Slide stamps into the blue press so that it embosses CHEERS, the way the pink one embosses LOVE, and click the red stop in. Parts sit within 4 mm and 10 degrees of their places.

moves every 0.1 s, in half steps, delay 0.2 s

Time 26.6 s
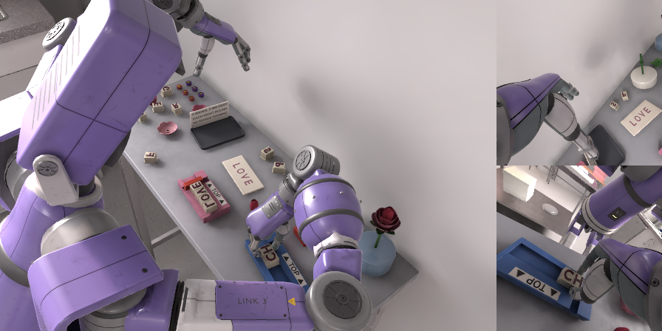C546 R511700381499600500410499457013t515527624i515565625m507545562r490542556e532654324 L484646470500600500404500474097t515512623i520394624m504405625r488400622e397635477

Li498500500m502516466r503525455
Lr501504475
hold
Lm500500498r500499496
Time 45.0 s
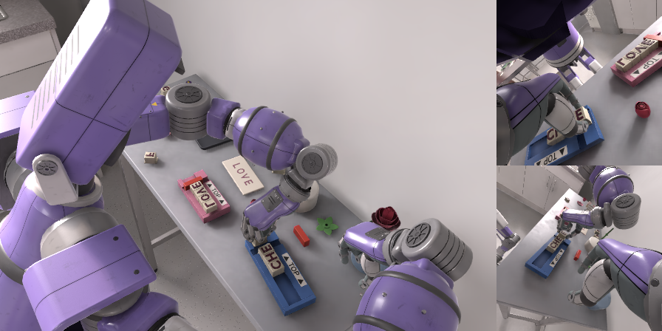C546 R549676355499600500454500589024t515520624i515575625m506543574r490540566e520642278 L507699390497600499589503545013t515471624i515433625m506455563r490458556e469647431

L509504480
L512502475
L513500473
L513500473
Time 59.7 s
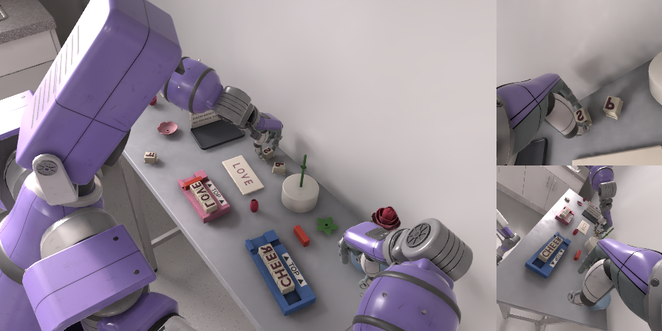C546 R549676355499600500454500589024t515520624i515575625m506543574r490540566e520642278 L514704461500600500424500435014t515474624i515435625m507456573r490460565e425642472

L497462486500504500500t501489497i502510497m500500497r500500497
L496456470500504500500i502511497m500500497r500500497
L495460441500506500500m500500497r500500497e511472494
L492468415500510500500
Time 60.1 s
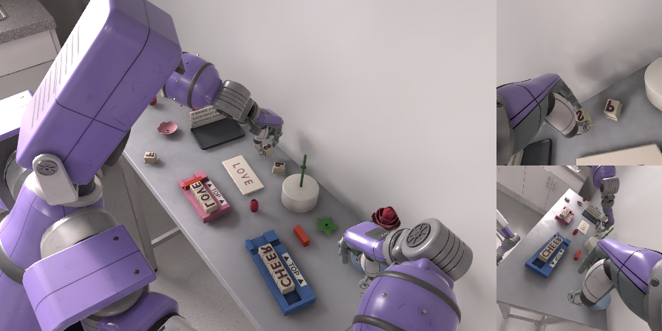C546 R549676355499600500454500589024t515520624i515575625m506543574r490540566e520642278 L513697458500600500423500436013t515473624i516435625m507456569r490460561e424640472

L491478400500510500500m500500497r500499497
L490490395499510501500
L490496390499512501500m500500497r500499498e547492476
L490500390500512500500e551490472
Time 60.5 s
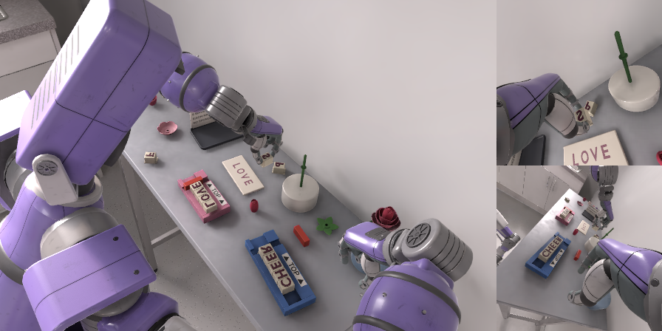C546 R549676355499600500454500589024t515520624i515575625m506543574r490540566e520642278 L511692439500600500419500442013t515473624i516435625m507456566r490459558e430636470

L488500391500510500500m500499498r500499499e555494468
Re499498499 L488502391499510501500e560496461
L488500391499510501500
L490498395500510500500
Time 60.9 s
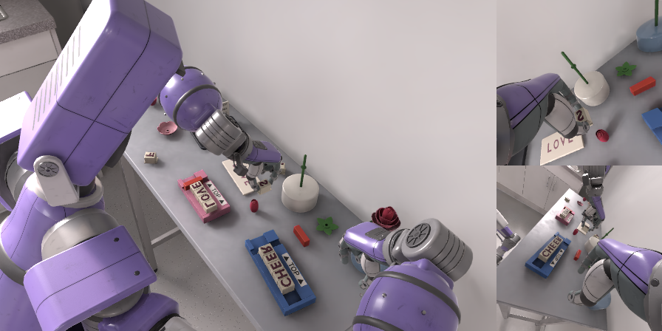C546 R549677355499600499454500589024t515520624i515575625m506543574r490540566e520643278 L510692419500600500415500448014t515473624i516435625m507455564r490458556e439635465

L487506392500512500500
L491504402500510500500
L495506432e540500458
L497508469499502501500
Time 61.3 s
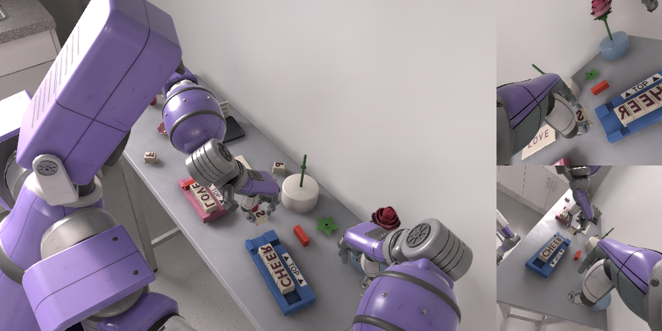C546 R549676355499600499454500589024t515520624i515575625m506543574r490540566e520642278 L507692394500600500411500455014t515473624i516435625m507455563r490458556e455636452

L499506493
L500504497
hold
hold
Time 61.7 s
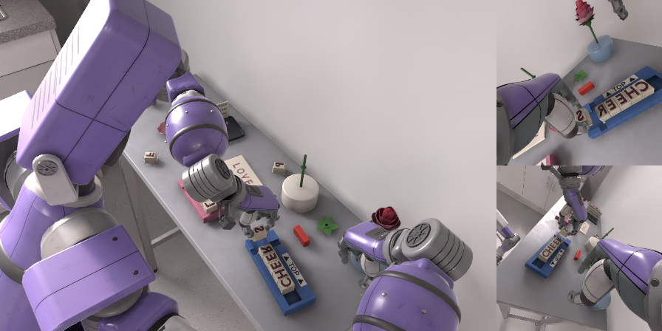C546 R549676355499600500454500589024t515520624i515575625m506543574r490540566e520642278 L507694390500600500410499456014t515473624i516435625m507455563r490458556e458636449

hold
hold
L499506501501500499500
L500512500503502497500
L500518500503502497500
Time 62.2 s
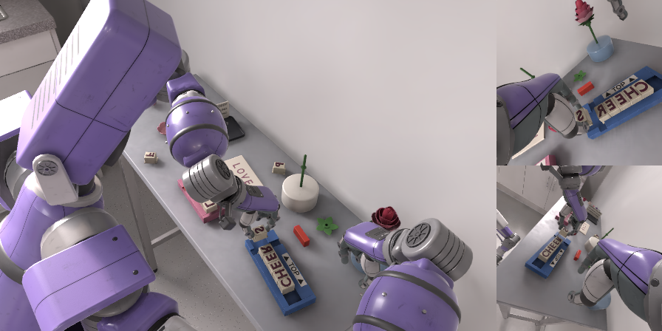C546 R549676355499600500454500589024t515520624i515575625m506543574r490540566e520642278 L507694390500600500410500456014t515473624i516435625m507455563r490458556e458636449

L500520500
L500520500
L501516499
L503512494
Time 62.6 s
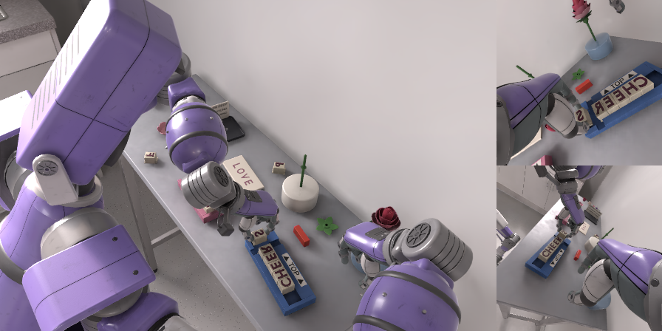C546 R549676355499600500454500589024t515520624i515575625m506543574r490540566e520642278 L507698390501600501410501457014t515473624i516435625m507455563r490458556e458638449

L504508490
L507504482
L512502475
L514500469e520498472
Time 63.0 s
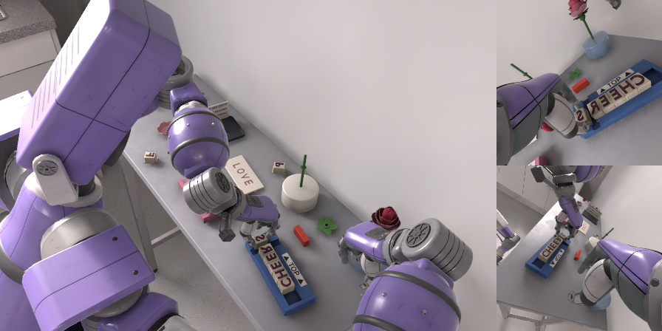C546 R549676355499600500454500589024t515520624i515575625m506543574r490540566e520642278 L508700387501600501410501457014t515473624i516435625m507455563r490458556e460640447

L513500470e520496469
L510500476
L507500485
L506500489
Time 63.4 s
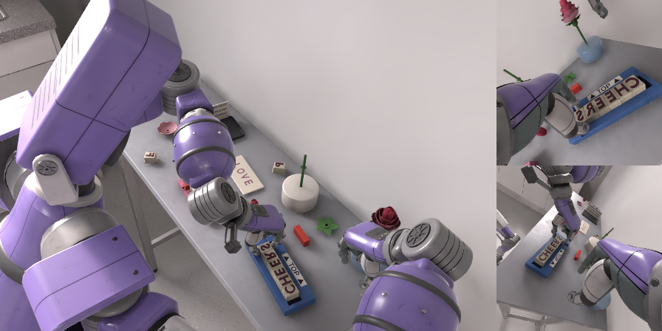C546 R549676355499600500454500589024t515520624i515575625m506543574r490540566e520642278 L511700382501600501410501457014t515473624i515435625m507455563r490458556e464640441

L504500493
hold
hold
R496506510t500497500i500502500 L500498500t501492498i501508498r500499500
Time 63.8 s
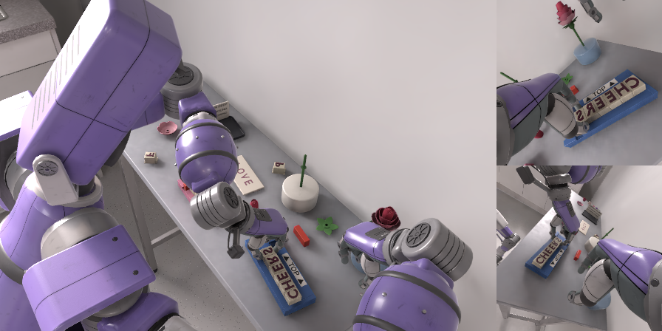C546 R549676355499600500454500589024t515520624i515575625m506543574r490540566e520642278 L512700380501600501410501457014t515473624i515435625m507455563r490458556e465640440

R490512527t500491500i500508500 L500496500499500501500t500497500i500503500r500499500
R478522552t500490500i500509500 L500484500t500501500i500499500r500501500
R468532576500500497500 L500470503t500501500i500499500r500501500
R463538587 L496452516500502500500t500502500i500499500
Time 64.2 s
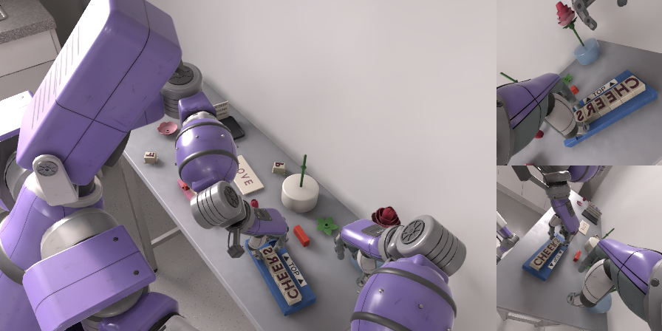C546 R547679360499600500454500589035t515513624i515581626m506543574r490540566e522643281 L512699380500600501410501457015t515474624i515434626m507455563r490457556e464639440

R461538592 L488442534500506500500t500504500i500495500m500500502r500500501
R461540592e525510554 L480442565500508500500t500505500i500493500m500501505r500501505e450462563
R461540592e524508558 L472448589500510500500t500504500i500494500m500500506r500502506e430466583
R464540586 L467458603500510500500t500503500m499500506r500502506e410476588
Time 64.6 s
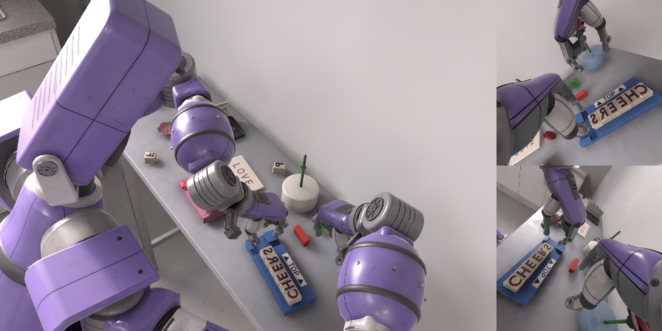C546 R539687379500600499454501589039t515509624i515584625m506543574r490540566e527646291 L509688387501600501408501460021t515478624i515429625m507456565r490458558e458633447

R468544576 L467466609500510500500m499500505r500500505e399488588
R480538548 L467474611499510501500i500499500m500501504e389498581
R490526521 L467476609499510501500m500500502r500500502e385502568
R499514504 L470476597500508500500m500500502e395504553
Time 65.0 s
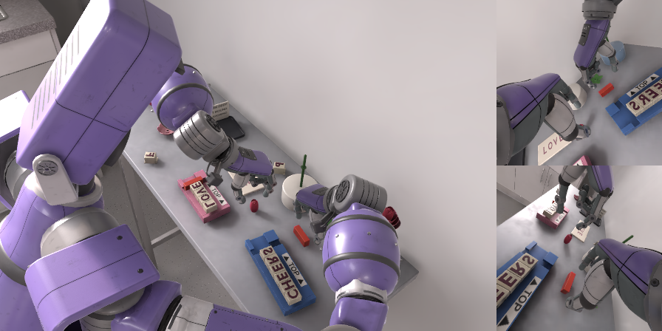C546 R532695394500600499454501589039t515509624i515584625m506543574r490540566e530649302 L502680409501600500406501467025t515481624i515426625m506456572r490460565e438630465

R500508500501500499500 L474482579500506500500e412504533
L484490552500504500500
L493494527
L499498510
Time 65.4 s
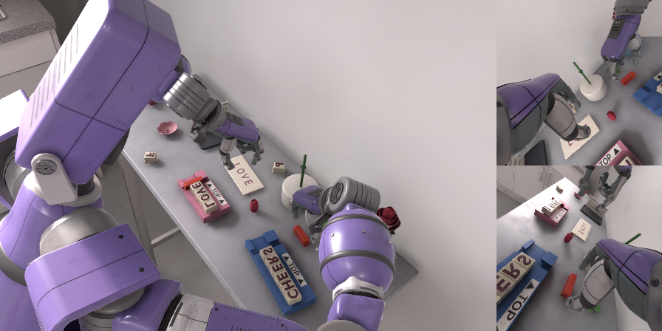C546 R532697395501600500454500589039t515509624i515584625m506543574r490540566e530649303 L496677426501600500404501471025t515481624i515425626m506456574r490460566e419631473

hold
hold
R499506501t500502500 L500500500
R499514501501500501500t501507500i501495500m500500499r500500499
R499524501500500503500t500502500i500498500m499500500r500499500
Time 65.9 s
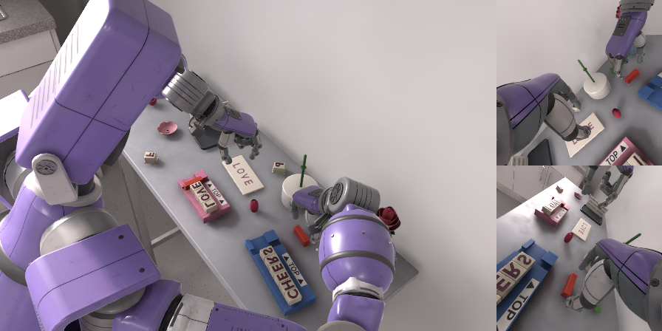C546 R532697395501600500454500589039t515509624i515584625m506543574r490540566e530649303 L496676427501600500404501472025t515481624i515425626m506456574r490460566e417631474

R500526500t500504500i500496500r500500499
R499522501t500501500m500500501r500500501
R497516500t500504500i500495500
Rt500504500i500495500
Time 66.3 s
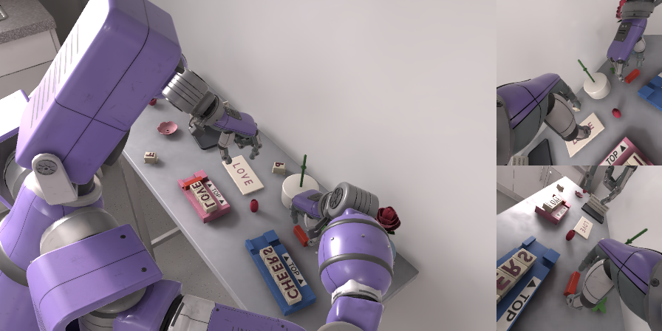C546 R532702395500600500454500589033t515514624i515580625m506543574r490540565e530652303 L496676427501600500404501471025t515481624i515425626m506456574r490460566e418631474

R500502500t500504500i500495500
Rt500501500i500498500
R500498500t501505500i501494499m500500498r500500498
R500490500500494500500t500510499i501490498m500500497r500500497
R499480499500486500500t500512498i501489498m500500497r500500497
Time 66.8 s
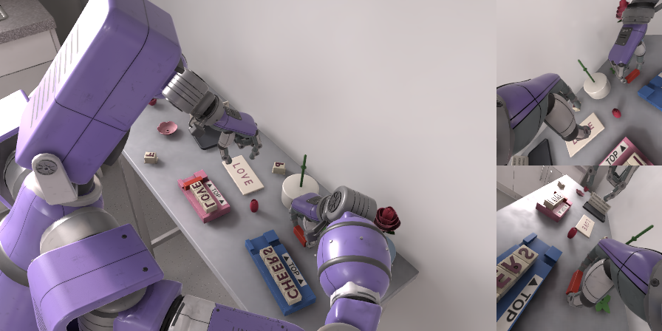C546 R531703395500600500454500589029t515516624i515577626m506543575r490540566e530652303 L496676427501600500404501471025t515481624i515425626m506456574r490460566e418631474

R493472499500468500500t501513498i501489498m500500497r500500497
R486470494500452500500m500500497r500500497
R476472490500438500500i501488498m500500497r500500497
R468478487500432500500m500500497r500500497
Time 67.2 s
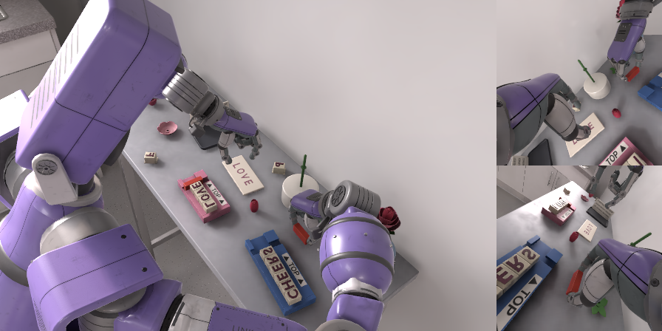C546 R530699394500600500440500580027t515517624i515575625m506543570r490540562e531651306 L496676427501600500404501471025t515481624i515425626m506456574r490460566e418631474

R463484486500426500500e508494542
R461488486500426500500m500500497r500501497e507492544
R459492484500428500500e505494545
R459494484500428500500m500500497
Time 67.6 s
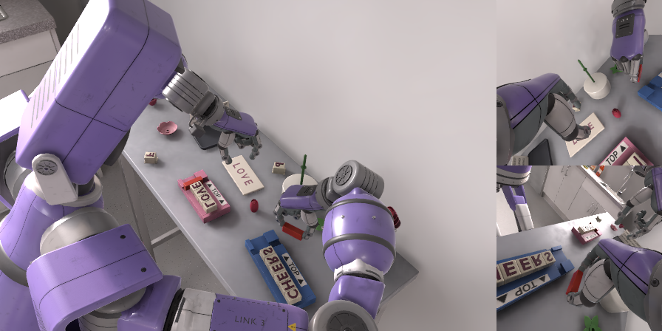C546 R525695392500600501412500548027t515517624i515575625m506543567r490540559e532651312 L496676427501600500404501471025t515481624i515425626m506456574r490460566e418631474

R461498483497428500500m500501498r500501499
R459498484499430499500
R463498486500438500500
R469500488499448501500t500512498m500501499r500501499e498498530
